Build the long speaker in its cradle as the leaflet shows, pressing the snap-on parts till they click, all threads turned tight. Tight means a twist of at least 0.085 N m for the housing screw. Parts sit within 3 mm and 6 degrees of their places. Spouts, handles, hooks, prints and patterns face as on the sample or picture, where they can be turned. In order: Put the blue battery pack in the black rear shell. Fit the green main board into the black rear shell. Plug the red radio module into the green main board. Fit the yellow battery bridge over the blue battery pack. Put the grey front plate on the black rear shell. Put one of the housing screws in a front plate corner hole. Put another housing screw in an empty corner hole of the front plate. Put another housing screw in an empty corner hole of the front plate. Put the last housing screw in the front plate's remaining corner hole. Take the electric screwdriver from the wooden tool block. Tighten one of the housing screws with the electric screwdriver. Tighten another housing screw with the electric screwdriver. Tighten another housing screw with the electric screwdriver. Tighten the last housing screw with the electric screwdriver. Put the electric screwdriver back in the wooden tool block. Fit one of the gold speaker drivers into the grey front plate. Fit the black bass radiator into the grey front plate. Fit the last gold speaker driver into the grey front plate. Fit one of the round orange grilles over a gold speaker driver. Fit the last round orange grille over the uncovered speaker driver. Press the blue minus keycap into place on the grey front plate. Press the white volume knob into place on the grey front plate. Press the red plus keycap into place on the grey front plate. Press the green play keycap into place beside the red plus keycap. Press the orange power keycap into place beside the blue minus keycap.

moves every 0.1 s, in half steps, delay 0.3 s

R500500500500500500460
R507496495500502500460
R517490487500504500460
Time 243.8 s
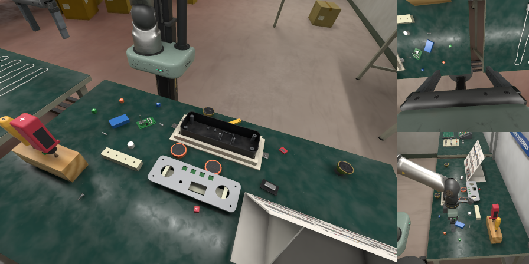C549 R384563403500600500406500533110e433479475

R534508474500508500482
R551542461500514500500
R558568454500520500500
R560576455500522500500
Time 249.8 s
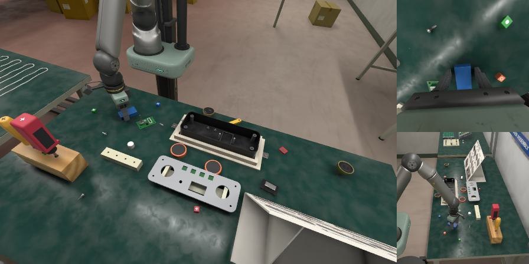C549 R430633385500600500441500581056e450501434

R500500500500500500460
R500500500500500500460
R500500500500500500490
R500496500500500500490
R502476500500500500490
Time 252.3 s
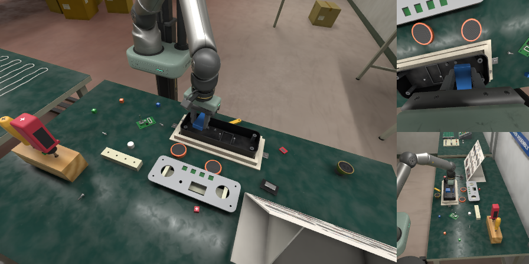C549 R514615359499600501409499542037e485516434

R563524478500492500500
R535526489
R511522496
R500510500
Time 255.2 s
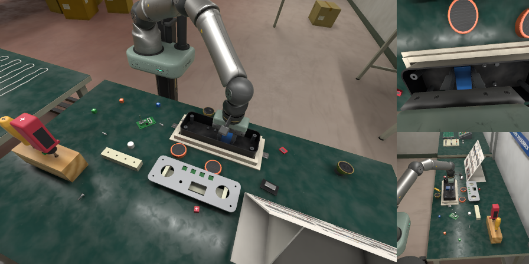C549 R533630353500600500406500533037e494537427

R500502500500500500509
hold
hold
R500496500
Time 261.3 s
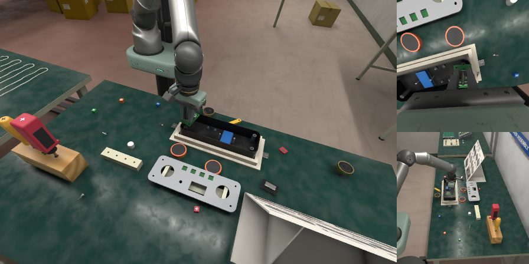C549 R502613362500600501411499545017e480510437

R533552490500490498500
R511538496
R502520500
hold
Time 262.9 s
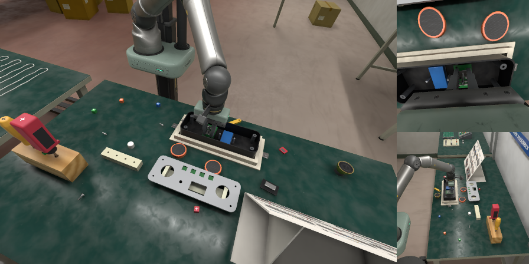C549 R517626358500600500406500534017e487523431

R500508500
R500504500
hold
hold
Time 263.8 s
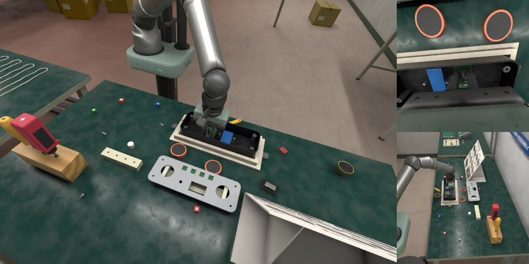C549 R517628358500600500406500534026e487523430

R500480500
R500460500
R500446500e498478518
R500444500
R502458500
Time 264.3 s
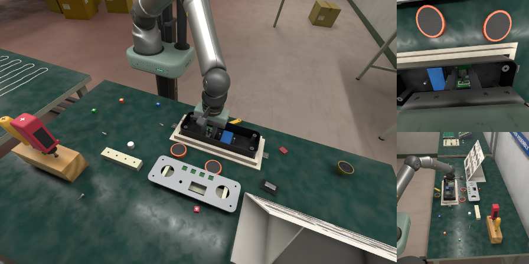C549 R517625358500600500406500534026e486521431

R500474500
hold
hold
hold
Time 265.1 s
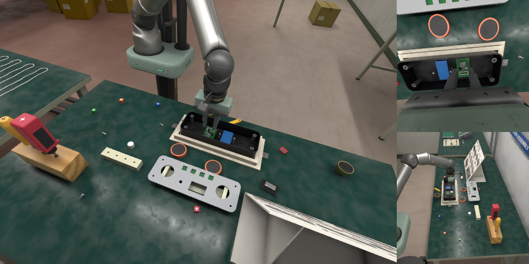C549 R517614358500600500406500534026e486517434

R500450500e500454502
R500454500e500456500
R500458500e500458500
R500470500e503464496
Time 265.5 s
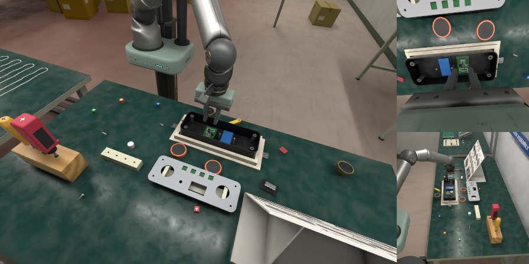C549 R517605358500600500406500534026e486509435

R500484500e503478496
hold
hold
hold
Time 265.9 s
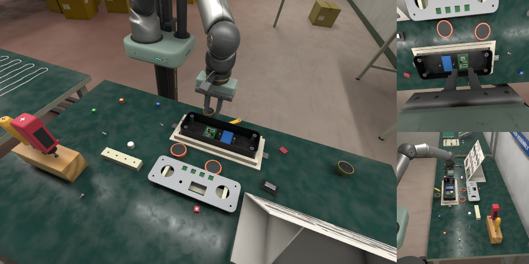C549 R517598358500600500406500534026e486501434

hold
hold
B500507500
B500521500
B500536500
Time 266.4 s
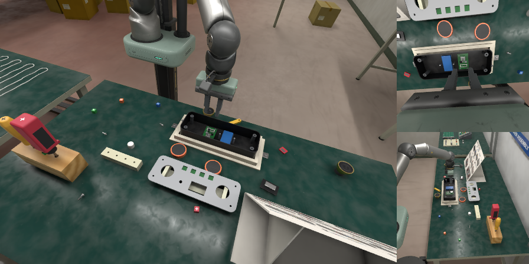C549 R517598358500600500406500534026e486501434

B500543500
B500540500
B500528500
hold
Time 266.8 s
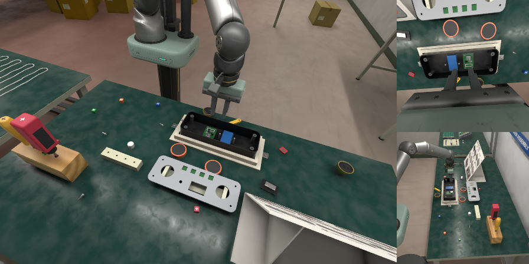C549 R527598355500600500406500534026e498501430

hold
hold
hold
hold
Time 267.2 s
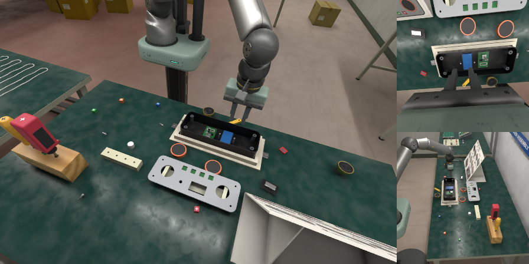C549 R537598352500600500406500534026e505501427

hold
hold
R512486500498496500512
R527476499498488502500
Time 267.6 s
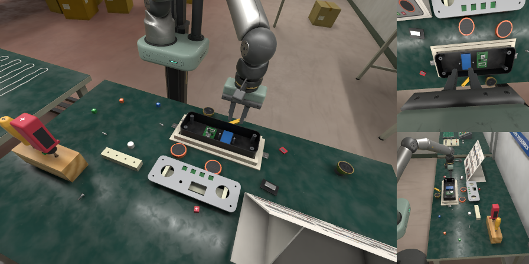C549 R536598352500600500406500534026e505501428

R556490497493476503500
R582514496491468502500
R596530497489460502500
R595536494487456502500
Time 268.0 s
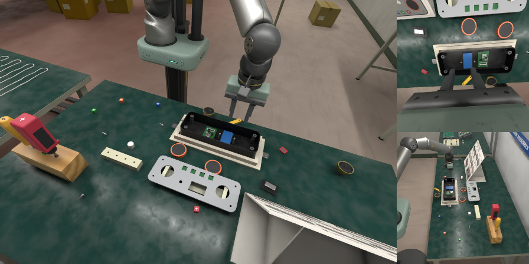C549 R543595351500600497403500524038e507502428

R593540496488454500500
R593540496488454498500
R595542496486454497500
R593546496486454497500
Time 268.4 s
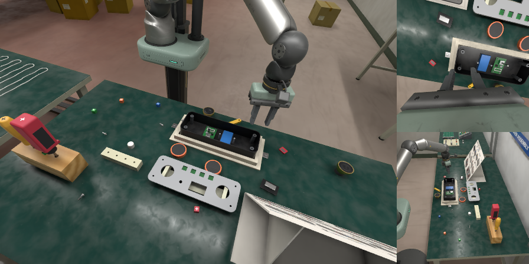C549 R561602351500599490400500497038e516513427

R584556496489458496500
R572564498489460494500
R549568498491468494500
R527562499495476495500
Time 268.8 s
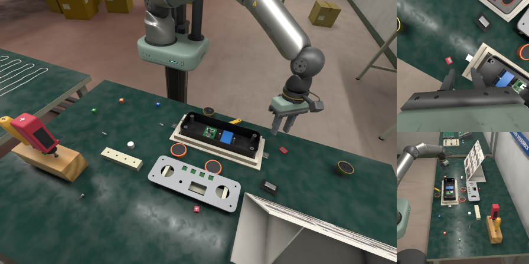C549 R581611350507598482407499463038e522527426

R509544498496486497500
R502524498
hold
hold
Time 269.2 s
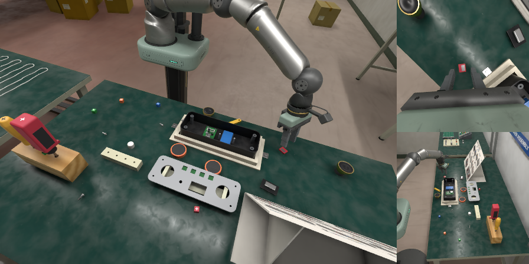C549 R590626350514597479418500443038e524537424

hold
hold
hold
R500520502500502500500
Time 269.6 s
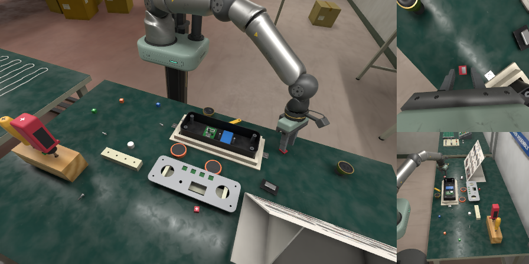C549 R591627350515597479418500442038e524537424

R500536502500504500500
R502536500
R502522500
R500512500
hold
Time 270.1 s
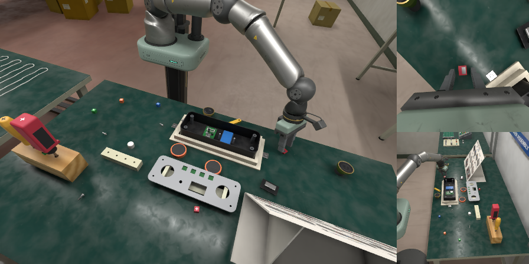C549 R591632350514597478417500444038e525541424

hold
hold
R500500500500500500462
hold
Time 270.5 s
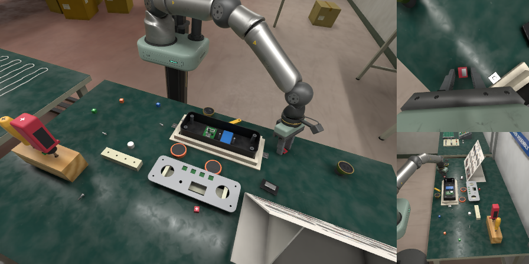C549 R591634350514597478417500444038e525542424

hold
hold
R500492502500504500500
R501476506500508500500
R507472518500522500500
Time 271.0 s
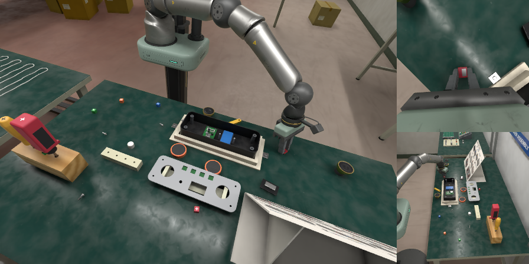C549 R591634350514597478417500444021e525542424

R514482531500540500500
R517498536500546500500
R514510531500540500500
R506518520500526500500
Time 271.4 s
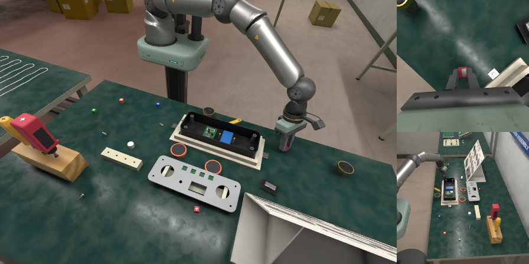C549 R591630353512597477411500455021e528538428

R502518509
R502514502500502500500
R500510500
R500506500
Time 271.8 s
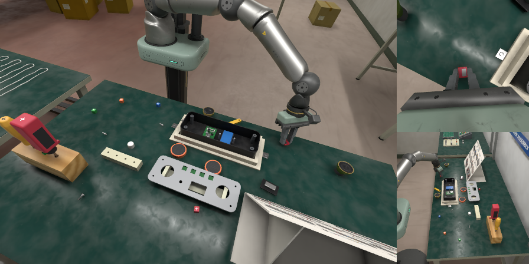C549 R594632359506597475402500479021e532540432

R500504500
hold
R500502500
hold
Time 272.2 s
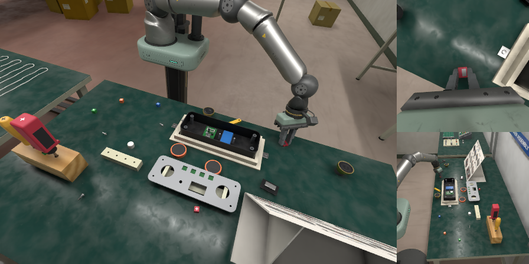C549 R594634359506597475402500479021e532541432

hold
R500502500500500500521
hold
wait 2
R498490500
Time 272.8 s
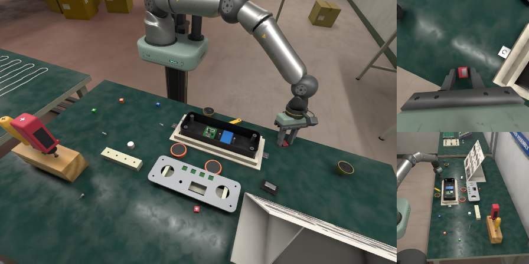C549 R594634359506597475402500479042e532541432

R498472500500498500500
R502460498500482500500
R504468499500460500500
R504478501498444500500
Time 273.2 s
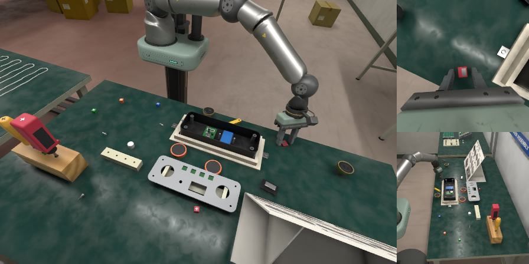C549 R594630359506597475403500476042e532539432

R504482501496440497500
R504484501498440498500
R502484500498438498500
R504484503498438498500
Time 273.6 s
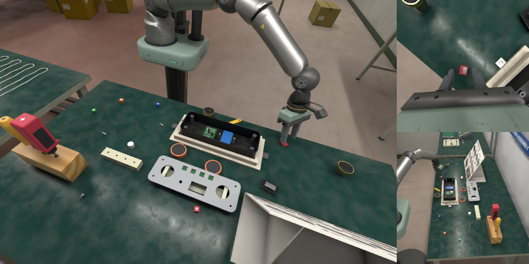C549 R595626359516596477417500444042e527531429

R502484502498440498500
R502486502498440498500
R500484502498438498500
R498486502500438498500e476514477
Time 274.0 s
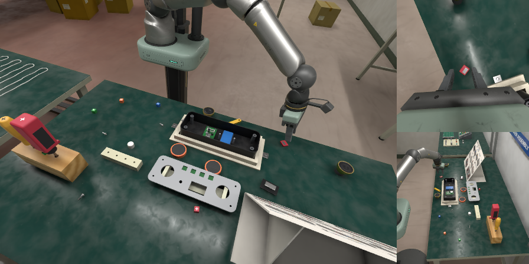C549 R595622359526596486451500413042e520528423

R495488497500440498500e480522478
R493496496501444496500
R493504496501450496500
R494512499500464498500
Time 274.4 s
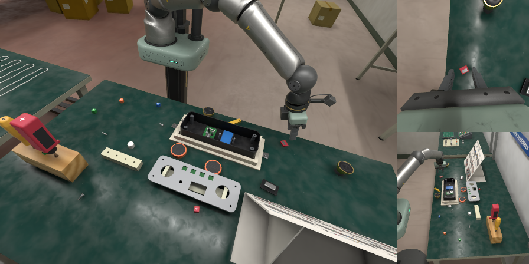C549 R595619359531595499495500400042e514531417

R498514500
R498512500
hold
hold
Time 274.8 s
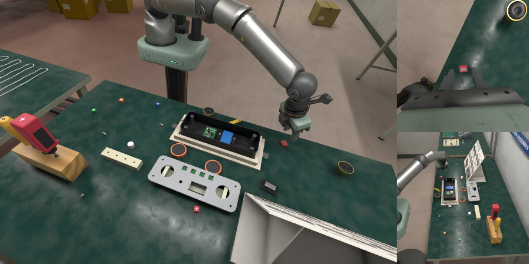C549 R594621359532594507521500402042e512537413

hold
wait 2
R502510500502500488500
R502520500505500473500
R500526498509500457500
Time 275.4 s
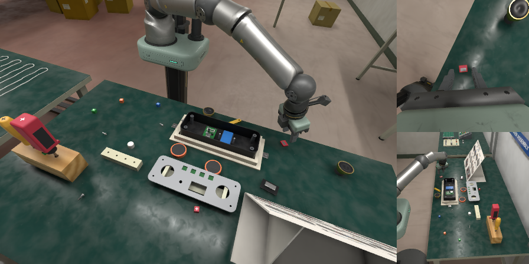C549 R593622359532594507521500402042e512537413

R502528500510500447500
R500530500509500453500
R500528498507500467500
R500524500503500482500
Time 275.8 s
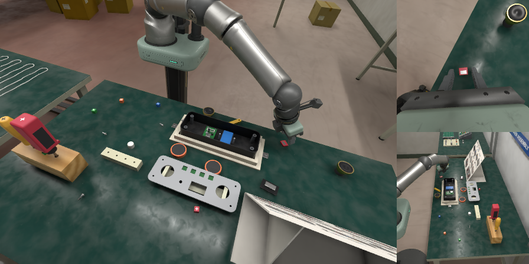C549 R594627359557581513521500402042e498540404

R500520500
R500510500
R500504500
hold
